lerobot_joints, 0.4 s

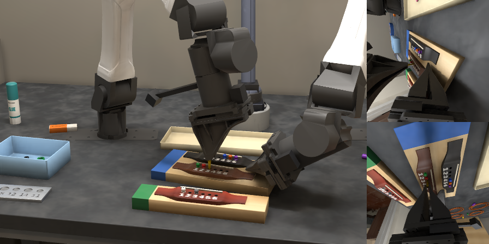R joints 40 8 110 49 82 -29, 303 -93 56, 9 25 -96, -94 35 1, 6. L joints 31 30 109 26 35 20, 293 -15 26, -29 -78 -55, 19 52 -83, 0. Camera 1317 -111 477, -94 -2 -34, -2 100 -1
{"right_j1.pos": 40.0, "right_j2.pos": 7.7, "right_j3.pos": 110.3, "right_j4.pos": 48.6, "right_j5.pos": 82.0, "right_j6.pos": -28.6, "right_grip.pos": 8, "left_j1.pos": 31.3, "left_j2.pos": 29.6, "left_j3.pos": 108.8, "left_j4.pos": 25.5, "left_j5.pos": 35.1, "left_j6.pos": 19.5, "left_grip.pos": 0}

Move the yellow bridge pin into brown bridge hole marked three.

{"right_j1.pos": 40.1, "right_j2.pos": 8.1, "right_j3.pos": 112.0, "right_j4.pos": 46.4, "right_j5.pos": 82.3, "right_j6.pos": -28.4, "right_grip.pos": 4, "left_j1.pos": 31.3, "left_j2.pos": 29.6, "left_j3.pos": 108.8, "left_j4.pos": 25.5, "left_j5.pos": 35.1, "left_j6.pos": 19.5, "left_grip.pos": 0}
